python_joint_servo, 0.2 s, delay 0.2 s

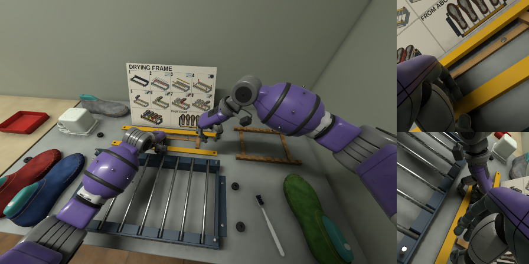R joints 76 43 -59 103 77 -71 -24, 474 -98 134, -2 -11 -99, 28 95 -11, 20, tips 15 29 124, 24 64 126, 6 64 125, -10 40 66. L joints 47 21 -36 88 19 -63 21, 551 104 -5, 0 0 -100, -97 25 0, 11, tips 17 -27 106, 18 -63 107, 6 -44 74, -10 -40 65. Torso joints 467. Base. Head -7 49. Camera 147 -10 552, 66 -9 -75, -13 -99 0
right.servo_j([1.323, 0.743, -1.027, 1.793, 1.347, -1.245, -0.417])
right.gripper.move(0.020)
right.move_thumb(0.015, 0.029, 0.124)
right.move_index(0.024, 0.064, 0.126)
right.move_middle(0.006, 0.064, 0.125)
right.move_ring(-0.010, 0.040, 0.066)
left.servo_j([0.824, 0.363, -0.623, 1.539, 0.329, -1.097, 0.358])
left.gripper.move(0.011)
left.move_thumb(0.017, -0.027, 0.106)
left.move_index(0.018, -0.063, 0.107)
left.move_middle(0.006, -0.044, 0.074)
left.move_ring(-0.010, -0.040, 0.065)
torso.move(0.467)
base.move(0.000, 0.000, 0.000)
head.move(-0.130, 0.848)

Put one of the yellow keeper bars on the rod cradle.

right.servo_j([1.329, 0.738, -1.020, 1.775, 1.359, -1.246, -0.430])
right.gripper.move(0.021)
right.move_thumb(0.015, 0.029, 0.125)
right.move_middle(0.006, 0.065, 0.126)
right.move_ring(-0.010, 0.040, 0.065)
left.servo_j([0.826, 0.367, -0.622, 1.549, 0.333, -1.112, 0.358])
left.gripper.move(0.000)
left.move_thumb(0.018, -0.034, 0.104)
left.move_index(0.019, -0.056, 0.105)
left.move_middle(0.006, -0.044, 0.068)
left.move_ring(-0.010, -0.040, 0.061)
